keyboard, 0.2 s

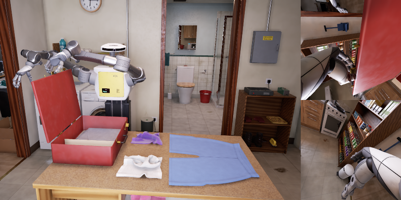R -942 376 1751, 0 100 0, -57 0 -82, 104, tips 9 -10 133, 25 112 135, 7 113 135, -11 113 131. L -613 234 1490, 3 57 -82, 98 -18 -8, 16, tips 16 -35 134, 25 -67 135, 6 -67 135, -11 -67 131. Base. Camera 729, 0 27 96, 100 -1 0

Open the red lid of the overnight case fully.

L> a4 f1 l1 x4
